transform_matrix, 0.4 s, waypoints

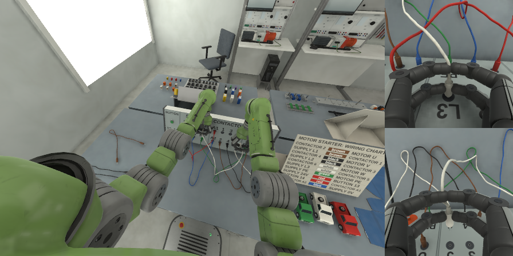R 511 -140 1059, -21 0 -98, 1 100 0, 0, tips 18 -7 129, 18 4 129, -18 11 132, -18 -11 132. L 607 82 1007, -15 0 -99, -1 100 0, 0, tips 18 8 129, 18 -4 128, -18 -11 132, -18 11 131. Base. Head 14 50. Camera 108 19 1658, 62 16 -77, 25 -97 0
right matrix: -0.978 0.011 -0.208 0.511 0.010 1.000 0.002 -0.140 0.208 0.000 -0.978 1.059; gripper: 0.000; thumb: 0.018 -0.007 0.129; index: 0.018 0.004 0.129; middle: -0.018 0.011 0.132; ring: -0.018 -0.011 0.132
left matrix: -0.988 -0.012 -0.154 0.607 -0.012 1.000 0.000 0.082 0.154 0.002 -0.988 1.007; gripper: 0.000; thumb: 0.018 0.008 0.129; index: 0.018 -0.004 0.128; middle: -0.018 -0.011 0.132; ring: -0.018 0.011 0.131
base: 0.000 0.000 0.000
head: 0.252 0.875

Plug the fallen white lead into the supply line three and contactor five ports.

right matrix: -0.978 0.011 -0.209 0.512 0.010 1.000 0.002 -0.140 0.209 0.000 -0.978 1.059; thumb: 0.018 0.000 0.125; index: 0.018 -0.006 0.122; middle: -0.018 -0.008 0.120; ring: -0.018 0.008 0.121
left matrix: -0.988 -0.013 -0.152 0.619 -0.013 1.000 0.000 0.082 0.152 0.002 -0.988 1.005; thumb: 0.018 0.001 0.125; index: 0.018 0.007 0.121; middle: -0.018 0.007 0.121; ring: -0.018 -0.007 0.121
